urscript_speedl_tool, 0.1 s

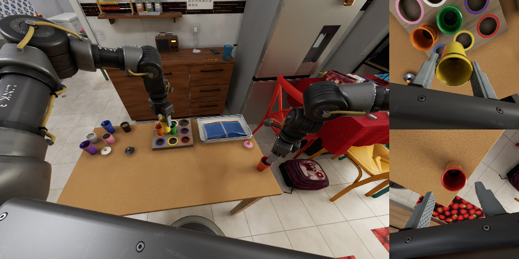R 336 495 282, 0 100 0, 62 0 79, 66. L -148 462 450, 0 100 0, 78 0 -62, 51. Base. Camera 634, 0 76 65, 100 0 0

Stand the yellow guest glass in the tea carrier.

speedl(in_tool([0.000, 0.000, 0.000, 0.00, 0.00, 0.00]), a=5) # right
rq_move(102) # right
speedl(in_tool([0.003, 0.050, 0.077, 0.00, 0.00, 0.00]), a=5) # left
rq_move(151) # left
set_base([0.000, 0.000, 0.00])
